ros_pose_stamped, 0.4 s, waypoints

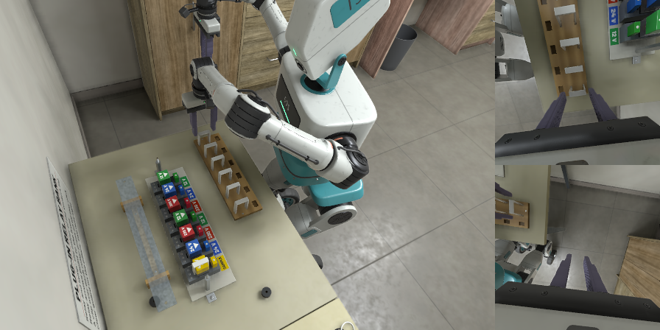R 334 -390 193, 0 0 -100, 25 -97 0, 31. L 381 -122 87, 0 0 -100, 97 26 0, 58. Base. Camera 478 678 952, -20 -57 -80, -97 21 10
right_pose: {position: {x: 0.3342, y: -0.3900, z: 0.1927}, orientation: {x: -0.992, y: -0.127, z: 0.000, w: 0.001}}
right_gripper: {position: 0.0307}
left_pose: {position: {x: 0.3807, y: -0.1221, z: 0.0868}, orientation: {x: -0.608, y: -0.794, z: 0.002, w: 0.001}}
left_gripper: {position: 0.0577}
base: {forward: 0.0000, left: 0.0000, turn_left: 0.000}

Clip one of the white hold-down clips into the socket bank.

right_pose: {position: {x: 0.3344, y: -0.3900, z: 0.1924}, orientation: {x: -0.992, y: -0.128, z: -0.001, w: -0.002}}
left_pose: {position: {x: 0.3809, y: -0.1221, z: 0.0566}, orientation: {x: -0.609, y: -0.793, z: 0.002, w: 0.002}}
